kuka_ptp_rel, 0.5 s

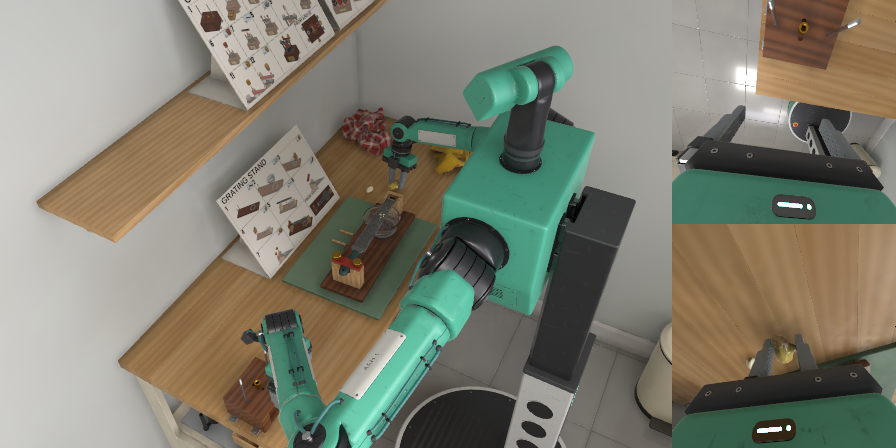R joints 23 44 -23 66 59 -79 98, 575 -507 37, 3 18 -98, -98 19 0, 32. L joints 31 82 -58 126 68 -74 46, 379 405 201, -1 0 -100, 1 -100 0, 110. Torso joints 841. Base. Camera -179 1010 1483, 40 -60 -69, -86 -51 -6

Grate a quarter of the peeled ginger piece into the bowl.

R: PTP_REL {A1 1.79, A2 6.53, A3 -10.03, A4 22.83, A5 -14.32, A6 -9.61, A7 -1.38}
R: GRIP(0.3)
L: PTP_REL {A1 -0.03, A2 -0.10, A3 -0.04, A4 -0.06, A5 -0.10, A6 -0.01, A7 0.03}
